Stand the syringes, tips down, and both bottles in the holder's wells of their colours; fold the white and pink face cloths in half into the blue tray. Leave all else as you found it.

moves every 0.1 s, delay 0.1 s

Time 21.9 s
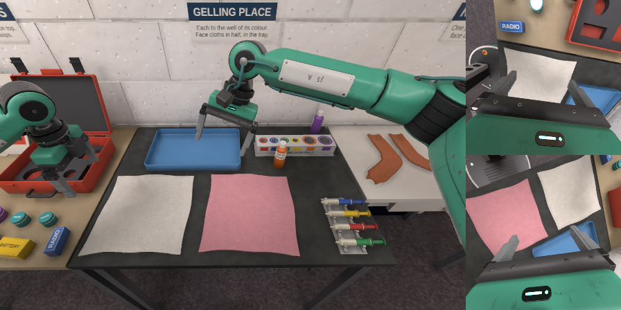C545 R490591351462590480410468529110e597553326 L404609340500600500501500600110e347582271 E500544

R486473487480518521500e521503492
R486467490478520522500e522503491
R489461495475523523500e524502489
R493455501471525524500e525504488
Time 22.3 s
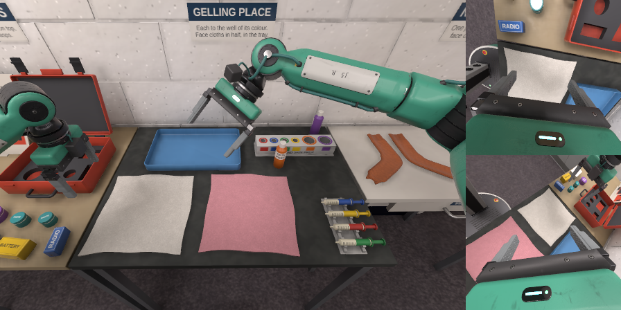C545 R485579347433568471432458560110e604553323 L404609340500600500501500600110e347582271 E500544

R498450509469526524500e527505486
R505447519466528524500e525504486
R513449527464529523500e528505483
R521451536461530523500e526506483
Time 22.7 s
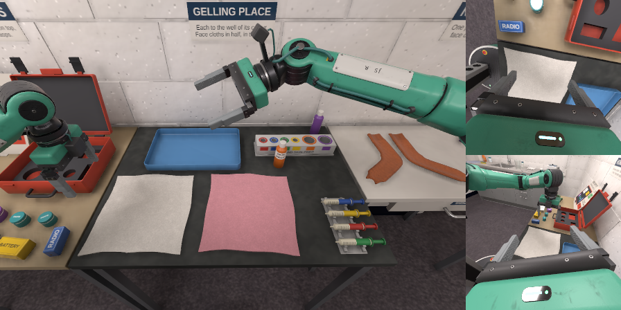C545 R484558353406527482476479595110e616553317 L404609340500600500501500600110e347582271 E500544

R531456543459530523500e527507481
R541465549457531523500e527505479
R550476552456531523500e526504478
R558489552455531523500e524506478
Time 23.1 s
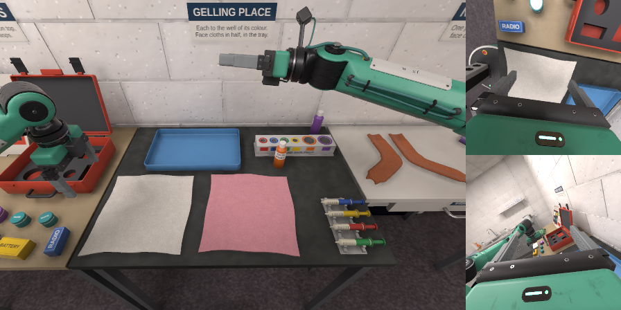C545 R499541372402494521517539590110e627554308 L404609340500600500501500600110e347581271 E500544

R564502550454530522500
R570517545452530522500
R573529538451531523500e520506477
R572537531451531524500e517509480
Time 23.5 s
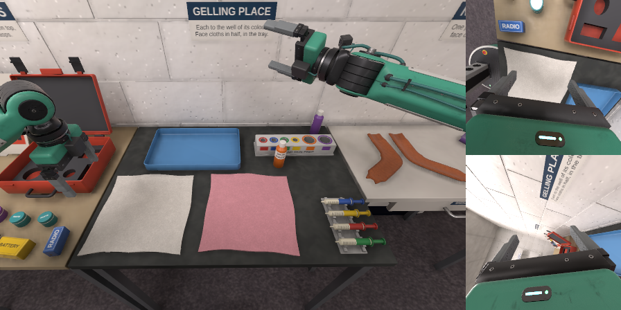C545 R531546395430498571520596522110e640555295 L403608340500600500501500600110e347582271 E500544

R566543524452530525500e512507485
R559542518454531526500e506504492
R553542511458532526500e502506497
R548540504461533525500e500506499
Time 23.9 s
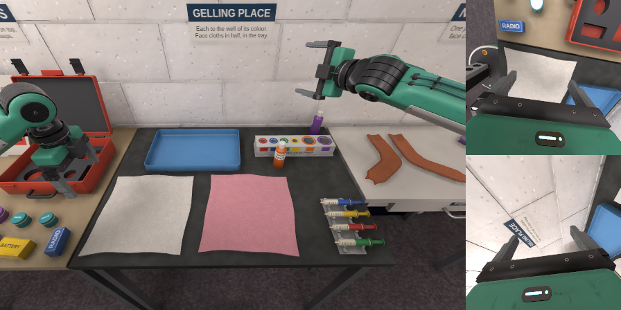C545 R554563403457527586482591462110e644559290 L403609340500600500501500600110e347582271 E500544

R545539496464533524500e500505501
R540536489467532522500
R536533483470531519500
R532530479472530517500
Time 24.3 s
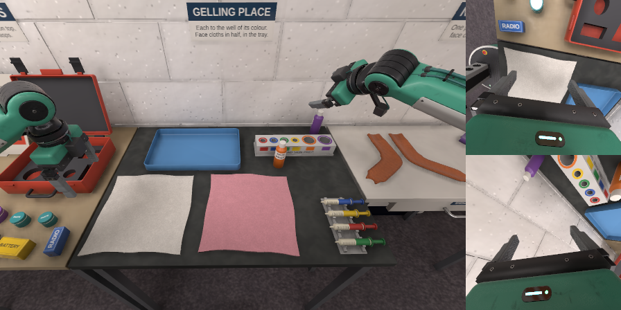C545 R572579400481560578432549445110e645560289 L403609340500600500501500600110e347582271 E500544

R528526476474529514500
R523522475477527511500
R519518475480524509500e499506501
R517515476482521507500
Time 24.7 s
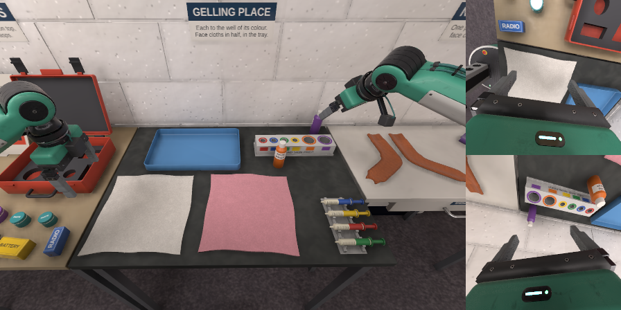C545 R584591390494582556406515468110e646561288 L403609340500600500501500600110e347582271 E500544

R515512477484519506500
R511508480487516504500
R508505483490512503500
R506504486492509502500
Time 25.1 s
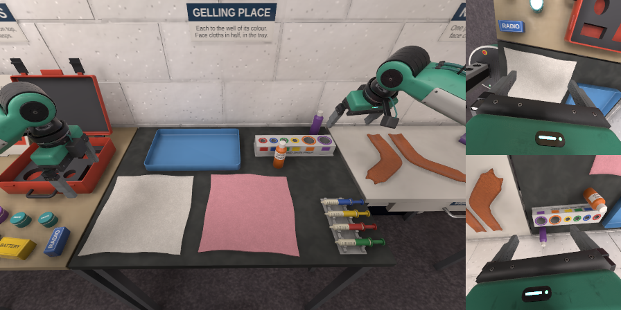C545 R589596381499592538400502492110e646562287 L403609340500600500501500600110e347582271 E500544

R505503490494507501500
R503501494496504500500
hold
hold
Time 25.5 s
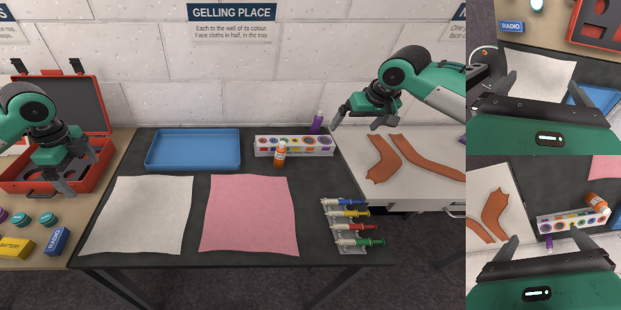C545 R591597378500595531400500501110e646562287 L403609340500600500501500600110e347582271 E500544

hold
R500499499
hold
R500498498
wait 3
R500501507500500500490
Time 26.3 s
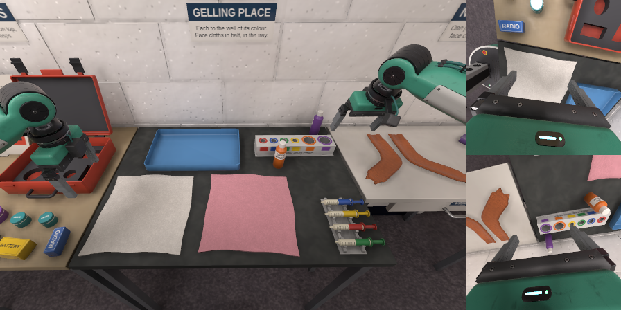C545 R591597378501595531400500500110e646562287 L403609340500600500501500600110e347582271 E500544

R500504517500500500480
R500508530
R500511541501500500489
R500512548
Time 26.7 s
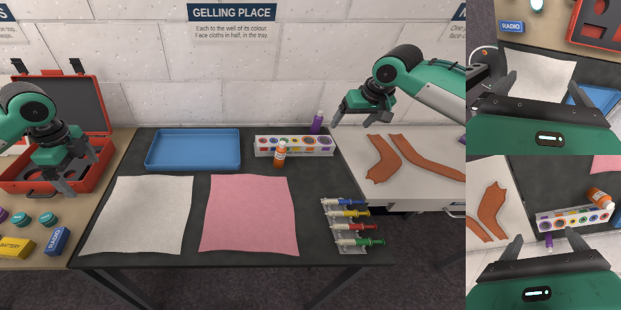C545 R591599385500595530400500500090e643563292 L403609340500600500501500600110e347582271 E500544

R500513551500501500490
R500513552
R500513551501500500495
R500512550
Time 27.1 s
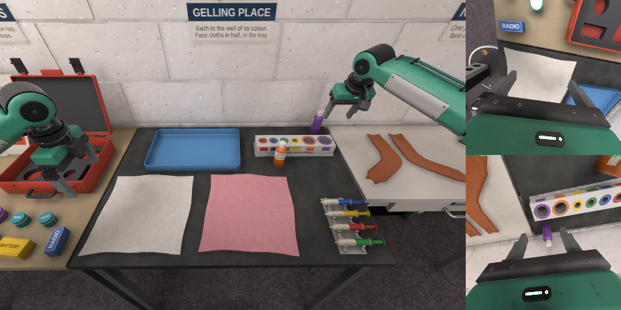C545 R591605407500596530400500501069e630566306 L403609340500600500501500600110e347582271 E500544

R500511546
R500508535
R500504522
R501501510
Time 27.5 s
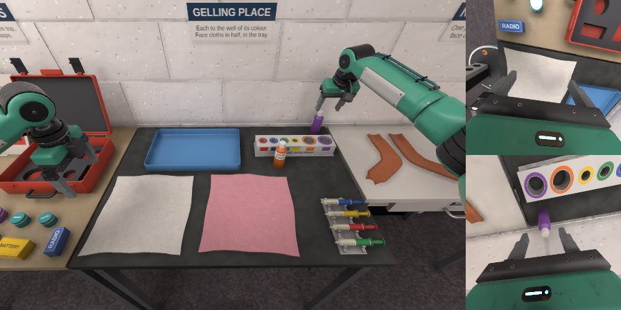C545 R591610426500595530400500501064e613567318 L404609339500600500501500600110e347582270 E500544

hold
R501499499
hold
R500500499
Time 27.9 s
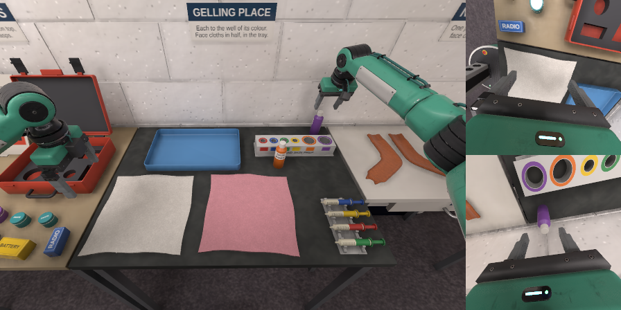C545 R591611429500595531400500501064e610567320 L403609339500600500501500600110e347582270 E500544

R500503501
R500508503
R500516506
R500522508500500500494
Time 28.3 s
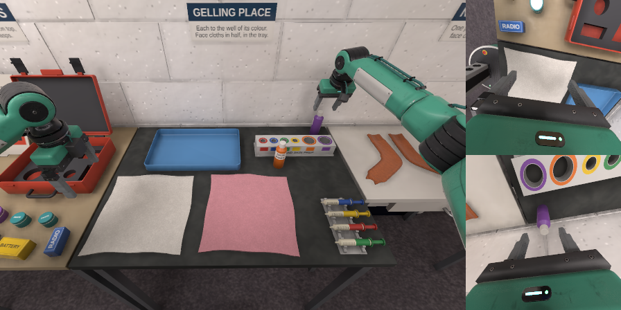C545 R591614430500595531400500501064e609567321 L403609339500600500501500600110e347582270 E500544

R499525508
R500524508
R500521507
R500517505
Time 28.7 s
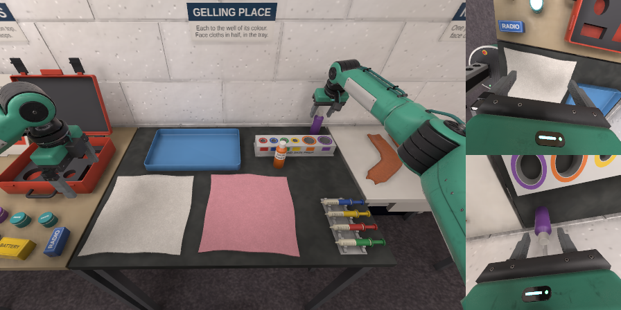C545 R591625434500595530400500501058e601571324 L404609339500600500501500600110e347582270 E500544

R501513502
R501508501501500500497
R501503500
hold
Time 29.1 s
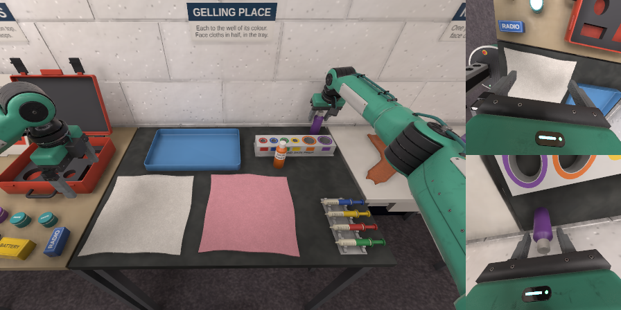C545 R591630436500595531400500501055e596574325 L404609339500600500501500600110e347582270 E500544

hold
R500499498500500500495
hold
R500499498500500500495
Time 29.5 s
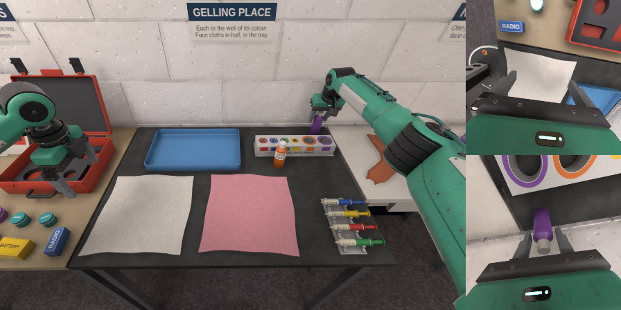C545 R591630436500595531400500501050e596574325 L404609339500600500501500600110e347582270 E500544

hold
R500498498500500500495
hold
R500499497500500500495
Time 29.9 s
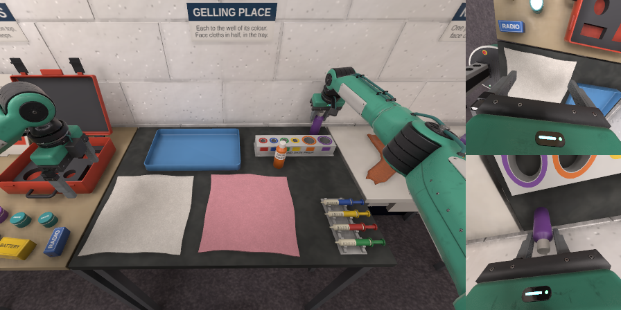C545 R591630436500595531400500501040e596574326 L404609339500600500501500600110e347582270 E500544

hold
R501499498500500500495
hold
hold
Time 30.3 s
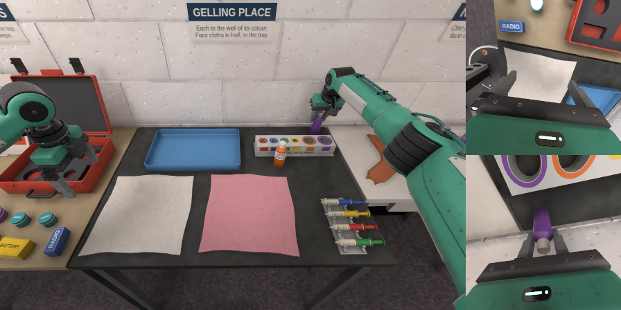C545 R591630436500595531400500501037e596574326 L404609339500600500501500600110e347582270 E500544

hold
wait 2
R501499497
hold
hold
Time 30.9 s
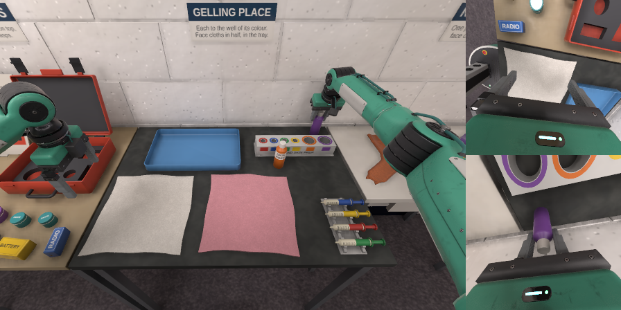C545 R591630436500595531400500501037e596574325 L404609339500600500501500600110e347582270 E500544

hold
R501495498
R501490497
R500482493e510490497
R501475487
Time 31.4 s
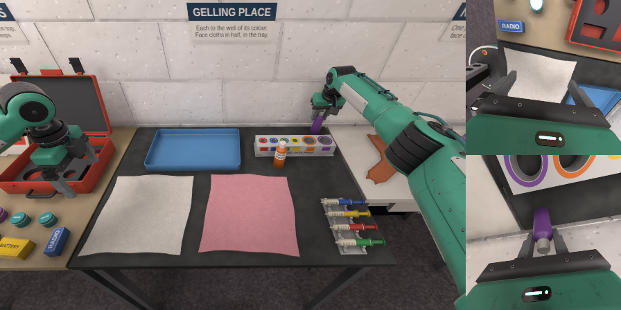C545 R591628436500595531400500501037e597573325 L404609339500600500501500600110e347582270 E500544

R502470478
R501469468
R501475460
R501482457
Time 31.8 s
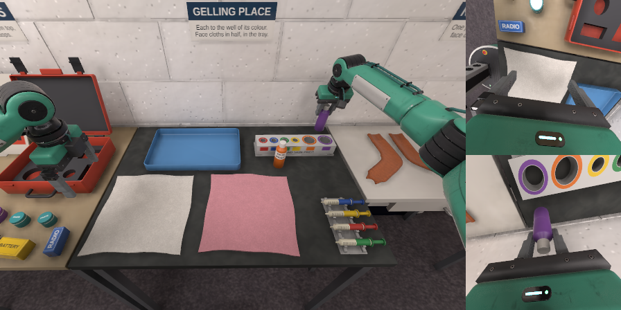C545 R591617428501595531400501501037e612569319 L404609339500600500501500600110e347582270 E500544

R501492460
R501500467
R501505479e514501488
R500505490
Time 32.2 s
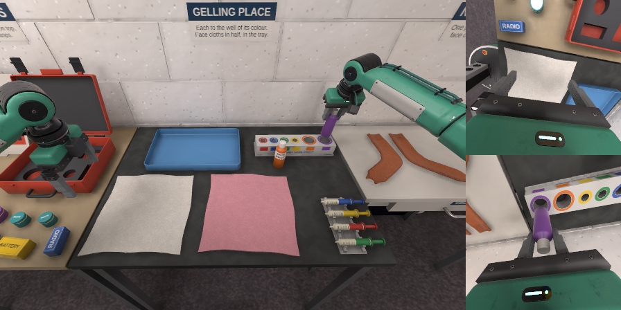C545 R591613412501595531400501501037e627569308 L403609340500600500501500600110e347582271 E500544

R499502496
hold
hold
R501499500
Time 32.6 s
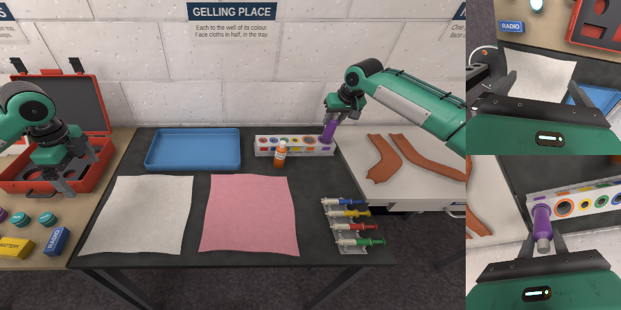C545 R591614409500595531400500501037e629569306 L403609340500600500501500600110e347582271 E500544

R501501501
R500505502
R500509501
R500514500
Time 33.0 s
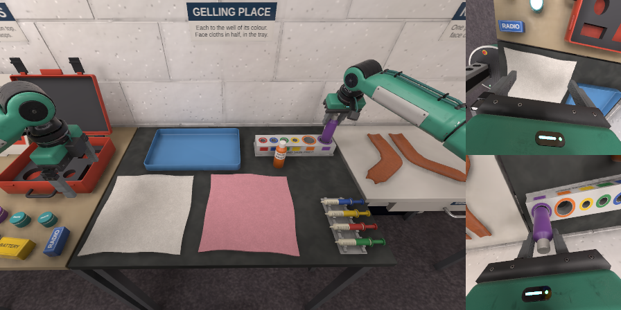C545 R591616410500595531400500501037e628570307 L403609339500600500501500600110e347582271 E500544

R500517499
R500518499
R500516499
R500512499
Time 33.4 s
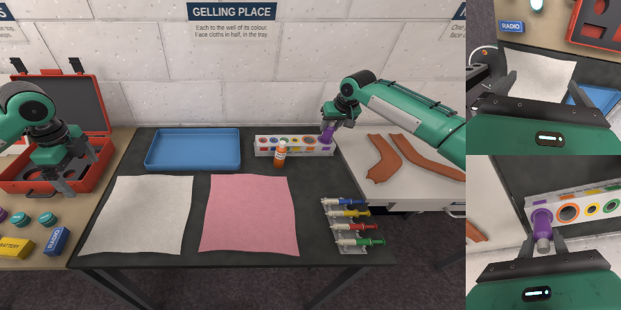C545 R591624410500595531400500501037e628573307 L403609339500600500501500600110e347582271 E500544

R500507499
R500503499
hold
hold
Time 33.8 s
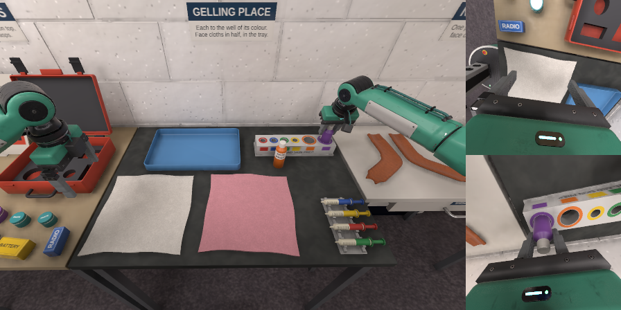C545 R591627411500595531400500501037e628575307 L403609339500600500501500600110e347582271 E500544

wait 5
R500499499500500500513
hold
hold
hold
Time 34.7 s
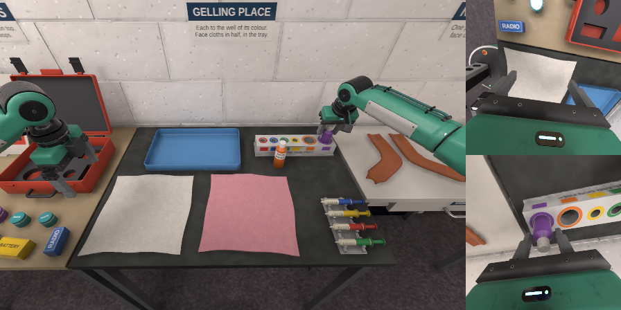C545 R591627411500595531400500501050e627575307 L403609340500600500501500600110e347582271 E500544

hold
hold
R500492499
R500484499
R500472498
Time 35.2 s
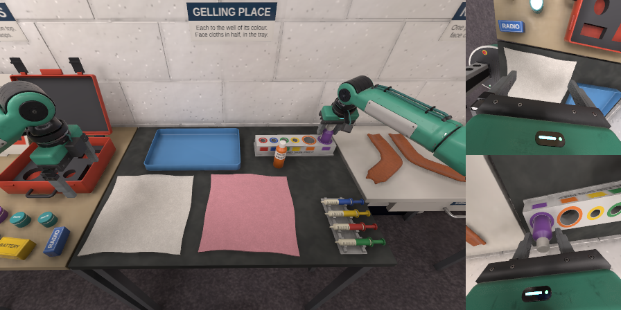C545 R591626411500595531400500501050e627575307 L403609339500600500501500600110e347582271 E500544

R499465497500500500503e501483501
R491466492e501483501
R481473487500500500503e500489501
R469484480
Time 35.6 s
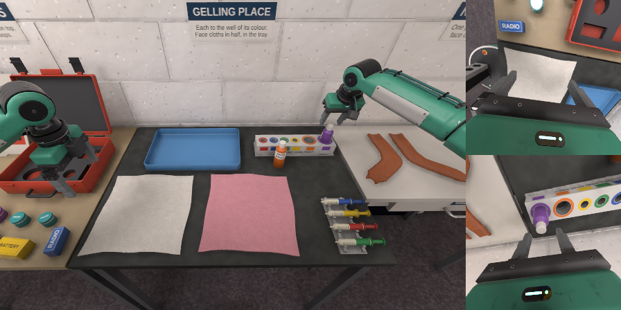C545 R590613409500595531400500501053e629568307 L403609339500600500501500600110e347582271 E500544

R461493475500500500503
R455498472
R453500470500500500503
R453500470
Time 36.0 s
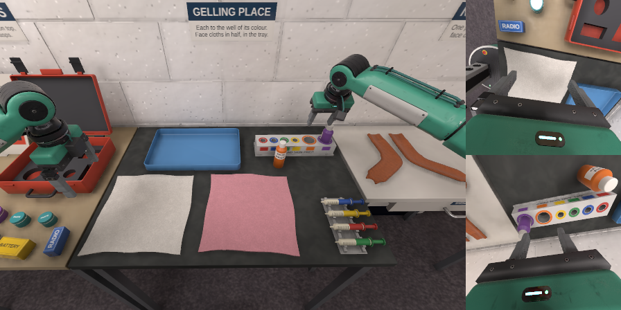C545 R574609400501595531400500501059e628568307 L403609340500600500501500600110e347582271 E500544

R454501471e489501509
R456500472e486500511
R459500474e487501510
R468500479
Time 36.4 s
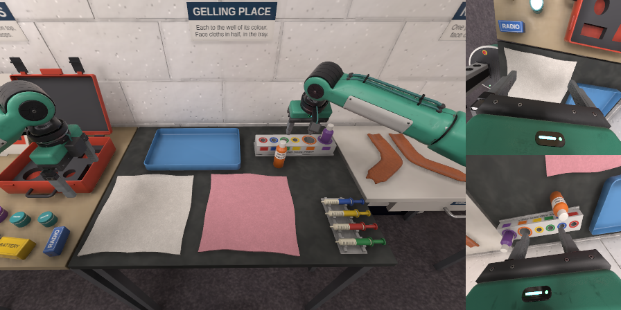C545 R554610388501595531400501501062e625568310 L404609340500600500501500600110e347582271 E500544

R480500487499500501503
R491499493
hold
hold
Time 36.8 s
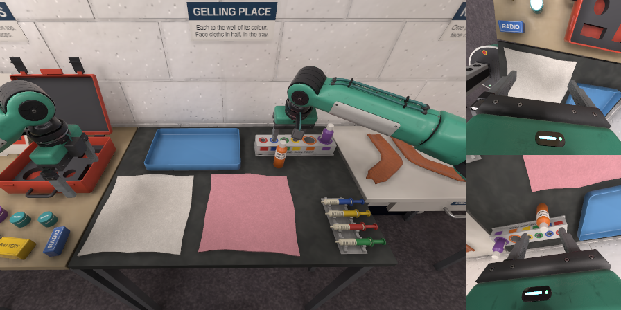C545 R544610382500595531400500501065e621569313 L404609340500600500501500600110e347582271 E500544

hold
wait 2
R501504501
R501509503
R501517505
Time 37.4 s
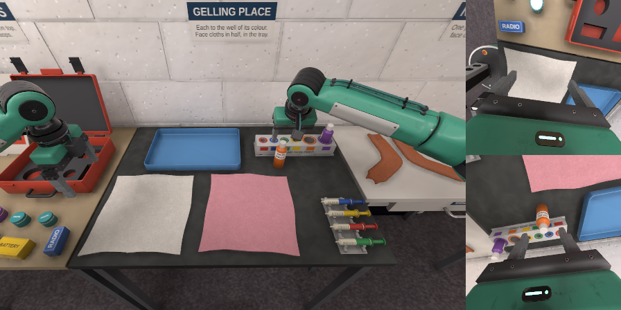C545 R544611382500595530400500501065e621569313 L404609340500600500501500600110e347582271 E500544

R501522507501500500495
R501525508
R501524508500500500494
R501521507
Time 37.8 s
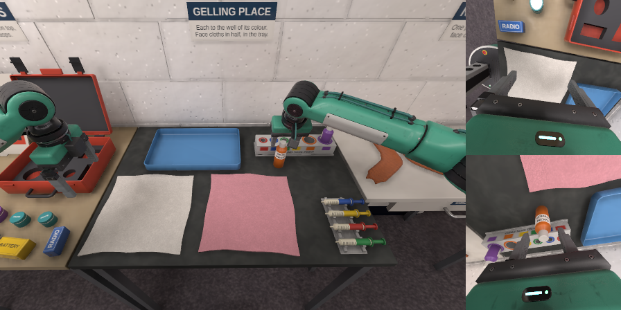C545 R544621386500595531400500501056e620574313 L404609340500600500501500600110e347582271 E500544

R501518505
R501513503
R500508501e498501501
R500504500
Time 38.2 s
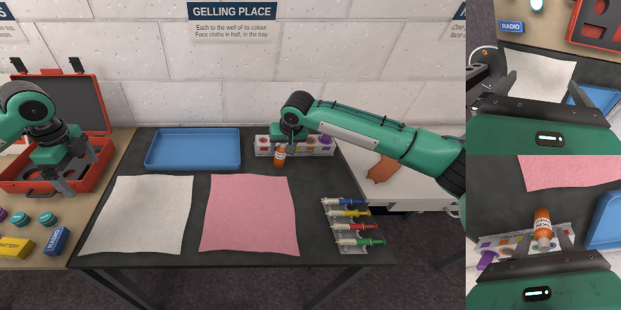C545 R544629388500595530400500501056e618578314 L404609340500600500501500600110e347582271 E500544

hold
hold
R501499499500500500495
hold
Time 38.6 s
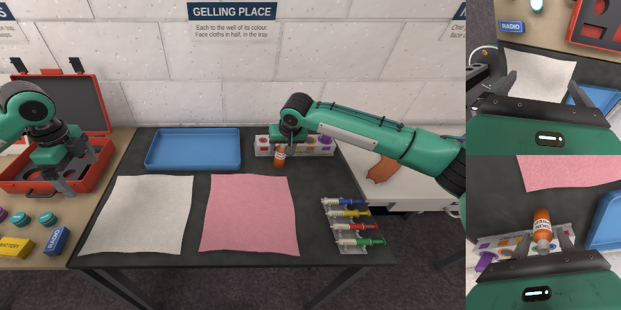C545 R544629388500595531400500501056e618577314 L404609340500600500501500600110e347582271 E500544

hold
R501499499500500500495
hold
R501499499501500500495
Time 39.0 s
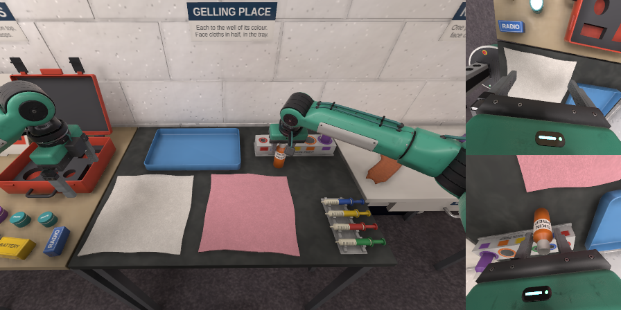C545 R544629388500595530400500501046e618577314 L404609340500600500501500600110e347582271 E500544

hold
R500499499500500500495
hold
R500499499500500500495
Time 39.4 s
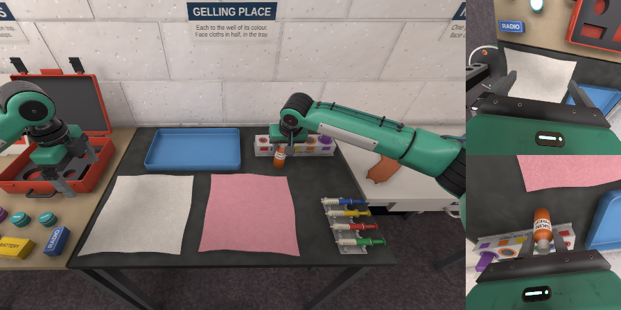C545 R544629388501595531400500501037e618577314 L404609340500600500501500600110e347582271 E500544

R501499499
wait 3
R501495499
R502489499
R507482499
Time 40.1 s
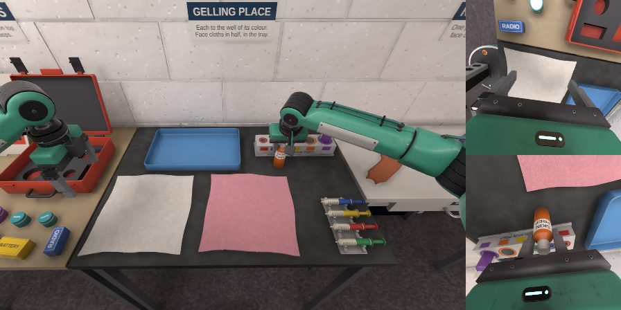C545 R544628388501595531400500501037e618577314 L404609340500600500501500600110e347582271 E500544

R515476499
R527473500
R538474503
R543477511
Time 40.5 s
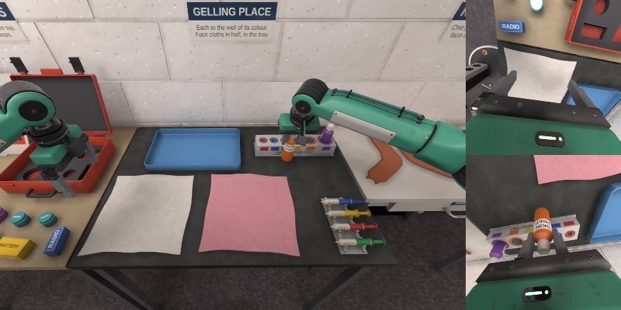C545 R552619388501595531400500501037e622573312 L404609340500600500501500600110e347582271 E500544

R544480519e512488492
R539486528
R533492535
R524500535
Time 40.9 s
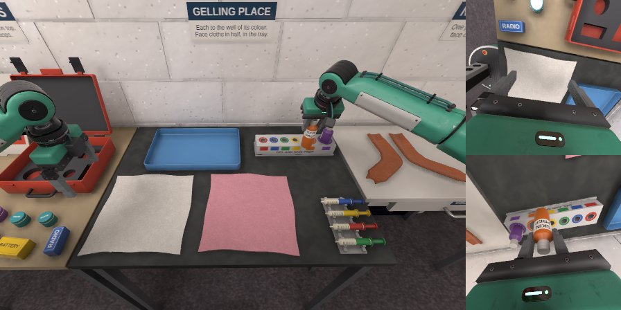C545 R570611398500595531400500501037e628568308 L403608340500600500501500600110e347582271 E500544

R516504530
R508506519
R504505509
R501503502
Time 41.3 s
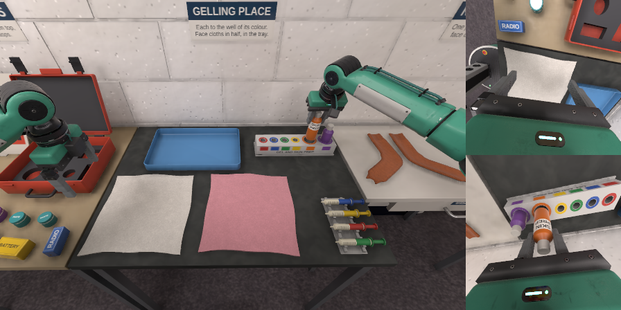C545 R576613409500595531400500501037e623569311 L404609339500600500501500600110e347582270 E500544

hold
hold
hold
R500500499
R500502499
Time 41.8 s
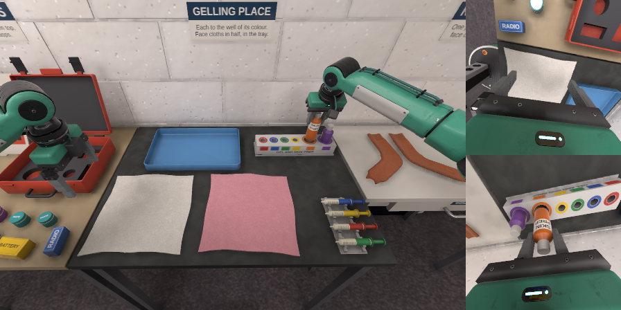C545 R576614410501595531400500501037e623569311 L403608339500600500501500600110e347582271 E500544

R500506499
R500510499
R500514499
R500517499e498506500
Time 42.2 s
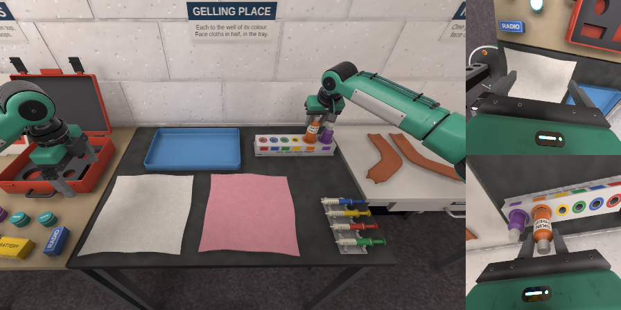C545 R576618410501595531400500501037e623571312 L403608339500600500501500600110e347582271 E500544

R500518498e498507500
R500515499e497506501
R501512499
R501507499
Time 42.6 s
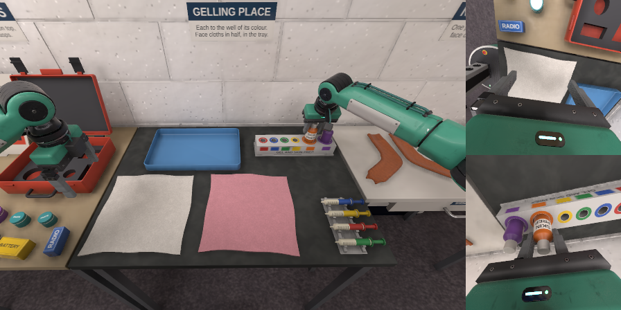C545 R576626410501595531400500501037e622574311 L403609339500600500501500600110e347582271 E500544

R501503498
hold
hold
R500498499
R500499499500500500513
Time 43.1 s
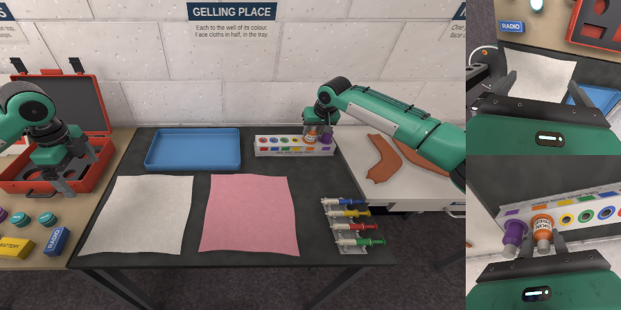C545 R576627410501595531400500501037e622575311 L403609339500600500501500600110e347582271 E500544

hold
hold
hold
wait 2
R500492499
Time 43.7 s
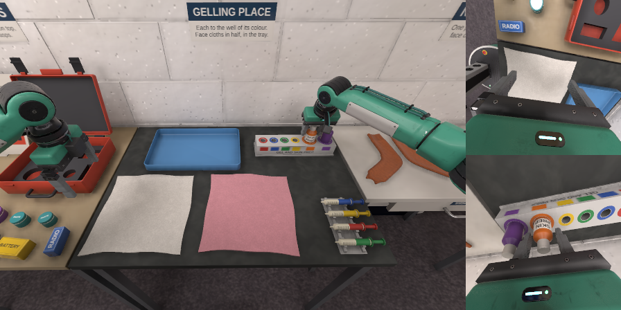C545 R576627410501595531400500501050e622575311 L403609339500600500501500600110e347582271 E500544

R500484499
R501473499
R501467497500499500497
R501468492500496501500
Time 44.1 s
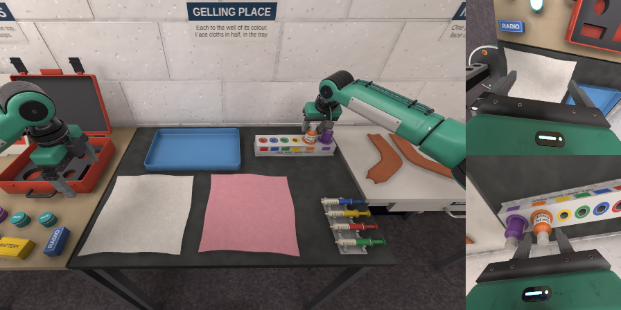C545 R576621410501595531400500501050e623573311 L404609339500600500501500600110e347582271 E500544

R502476484500493501500
R504488475501489501500e520496484
R505499467502486502500e526499478
R505506462502484503500
